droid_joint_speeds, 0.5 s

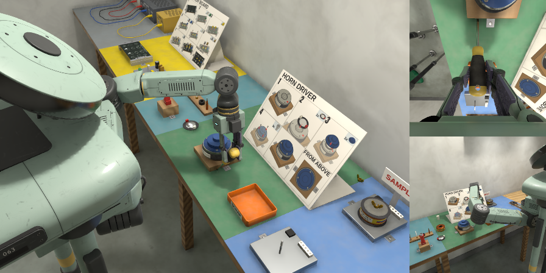R joints -69 105 78 112 62 90 -122, 645 38 141, -5 -18 -98, 97 -23 -1, 31. Torso joints 617. Base. Camera -5 -594 924, 51 60 -62, 76 -65 0

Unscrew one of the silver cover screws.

[-0.07, 0.11, -0.01, -0.13, 0.07, 0.13, 0.17, 1.00, 0.000, 0.000, 0.000, 0.002]
